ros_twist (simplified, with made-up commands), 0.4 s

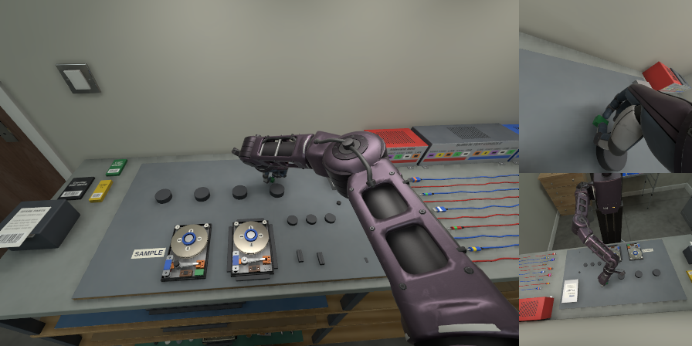R 639 -72 872, 0 0 -100, 69 -72 0, 3, tips 15 27 91, 15 48 92, 6 37 58, -8 33 52, -18 33 47. Base. Camera 135 -5 1369, 73 -4 -68, -5 -100 0

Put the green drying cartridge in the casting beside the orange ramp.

twist: {linear: {x: -0.129, y: 0.065, z: 0.071}, angular: {x: 0.01, y: -0.01, z: 0.17}}
gripper: {position: 0.000}
thumb: {thumb_x: 0.000, thumb_y: 0.000, thumb_z: 0.000}
index: {index_x: 0.000, index_y: -0.002, index_z: -0.001}
middle: {middle_x: 0.000, middle_y: 0.000, middle_z: -0.007}
ring: {ring_x: 0.000, ring_y: 0.000, ring_z: -0.003}
little: {little_x: 0.001, little_y: 0.002, little_z: -0.006}
cmd_vel: {linear: {x: 0.000, y: 0.000}, angular: {z: 0.000}}
